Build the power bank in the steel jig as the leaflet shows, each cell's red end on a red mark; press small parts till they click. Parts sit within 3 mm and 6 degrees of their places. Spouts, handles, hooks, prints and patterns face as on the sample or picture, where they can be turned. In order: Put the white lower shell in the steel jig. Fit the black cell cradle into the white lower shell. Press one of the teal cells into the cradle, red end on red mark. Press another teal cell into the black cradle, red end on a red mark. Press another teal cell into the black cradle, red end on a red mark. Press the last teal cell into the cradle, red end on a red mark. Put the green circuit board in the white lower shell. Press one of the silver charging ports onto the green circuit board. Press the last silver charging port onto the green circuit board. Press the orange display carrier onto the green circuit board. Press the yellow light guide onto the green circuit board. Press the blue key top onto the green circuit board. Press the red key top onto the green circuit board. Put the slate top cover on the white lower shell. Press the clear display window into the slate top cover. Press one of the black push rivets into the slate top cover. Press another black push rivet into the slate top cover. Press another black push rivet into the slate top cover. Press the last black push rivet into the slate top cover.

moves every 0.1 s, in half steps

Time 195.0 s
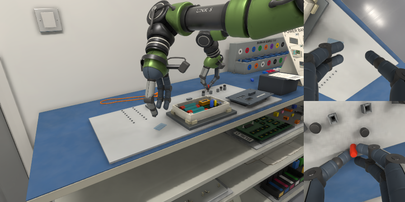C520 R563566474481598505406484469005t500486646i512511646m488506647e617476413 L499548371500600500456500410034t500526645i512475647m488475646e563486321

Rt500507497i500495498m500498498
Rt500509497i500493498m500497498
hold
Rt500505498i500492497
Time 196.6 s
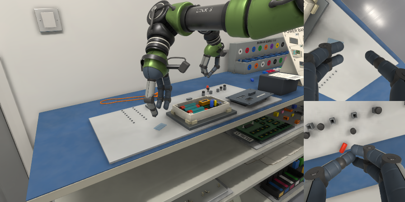C520 R561552469482598504408484465000t500493643i512503644m488503645e622480406 L499548371500600500456500410034t500526645i512475647m488475646e563486321

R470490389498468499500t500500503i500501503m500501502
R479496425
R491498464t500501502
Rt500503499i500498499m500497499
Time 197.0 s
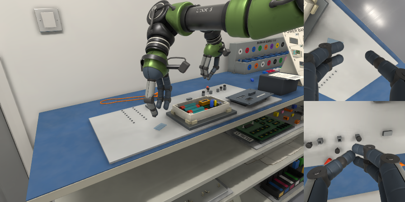C520 R557550454482598501414485451000t500493646i512505647m488504647e625482399 L499548370500600500456500410034t500526645i512475647m488475646e563486321

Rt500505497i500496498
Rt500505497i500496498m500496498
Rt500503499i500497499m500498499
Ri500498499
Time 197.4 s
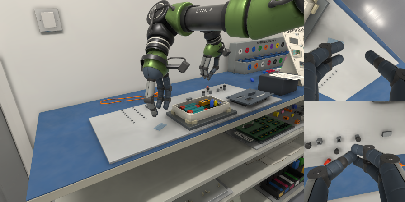C520 R557550454482598500414484451000t500495645i512504646m488503646e625482399 L499549371500600500456500410034t500526645i512475647m488475646e563486321

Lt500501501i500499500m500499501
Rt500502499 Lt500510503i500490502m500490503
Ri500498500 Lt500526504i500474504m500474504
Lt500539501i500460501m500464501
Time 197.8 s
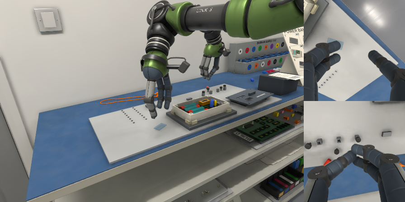C520 R557550453482598500414484451000t500495645i512504646m488503646e625482399 L499548371500600500456500410055t500537649i512465650m488465650e563486321

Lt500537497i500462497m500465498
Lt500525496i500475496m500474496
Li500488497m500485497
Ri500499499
